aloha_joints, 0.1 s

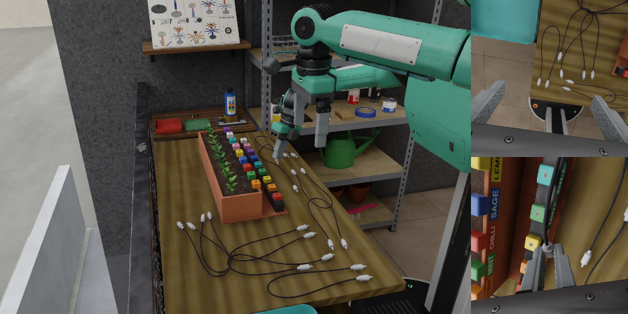R joints 45 64 -53 125 59 -83 119, 514 -309 948, 30 4 -95, -86 -42 -29, 13. L joints 121 35 -102 88 -65 97 -128, 609 186 1258, 0 0 -100, 0 -100 0, 110. Torso joints 685. Base. Camera 902 882 1569, -17 -88 -45, -98 20 -2
[2.112, 0.611, -1.787, 1.536, -1.137, 1.689, -2.238, 1.00, 0.778, 1.116, -0.930, 2.176, 1.026, -1.453, 2.069, 0.12, 0.685, 0.000, 0.000, 0.000]

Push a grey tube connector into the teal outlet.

[2.112, 0.611, -1.787, 1.536, -1.137, 1.689, -2.238, 1.00, 0.802, 1.125, -0.964, 2.176, 0.926, -1.488, 1.962, 0.00, 0.685, 0.000, 0.000, 0.000]
